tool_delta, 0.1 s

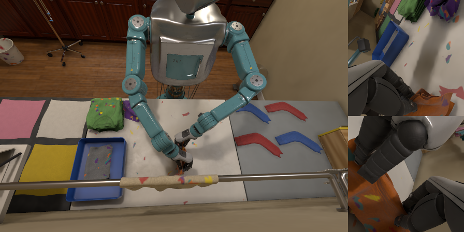R 115 799 116, 3 89 -45, 100 -5 -4, 0, tips 16 36 125, 21 51 126, 6 51 127. L 112 801 230, 9 96 -26, 99 -5 15, 1, tips 14 -34 125, 21 -50 125, 4 -51 126. Base. Camera 905, 8 89 45, 100 -9 0

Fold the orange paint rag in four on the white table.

R493503506500498501500t503537481i497477488m499485491 L492502505500498499499t505463482i497524487m501512493 B500500500
